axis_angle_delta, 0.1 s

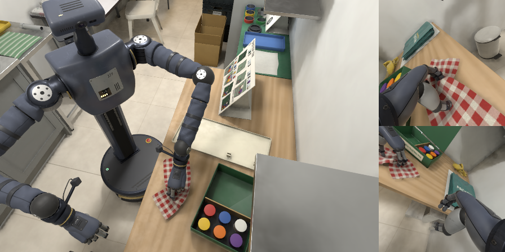R 526 -344 135, 1 0 -100, 91 42 1, 35, tips 15 22 125, 23 72 125, 6 72 126, -10 40 66, -21 39 60. L 553 -11 15, 1 -1 -100, -55 84 -1, 60, tips 15 -9 124, 24 -84 125, 6 -85 125, -10 -40 66, -21 -39 59. Base. Camera 874 -206 1002, -44 40 -81, 67 74 0

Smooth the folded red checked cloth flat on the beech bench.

right position: 0.3 1.4 -0.5; rotation: 0.00 0.00 -1.00 2.0; gripper: 4.2; thumb: 0.0 -0.6 0.0; index: 0.0 0.5 0.0; middle: 0.0 0.6 0.0; ring: 0.0 0.0 0.0; little: 0.0 0.0 0.0
left position: -0.1 0.1 1.0; rotation: 0.72 0.69 -0.06 0.4; gripper: 6.0; thumb: 0.0 0.0 0.0; index: 0.0 0.1 0.1; middle: 0.0 0.0 0.1; ring: 0.0 0.0 -0.1; little: 0.1 0.0 0.0
base: 0.0 0.0 0.0
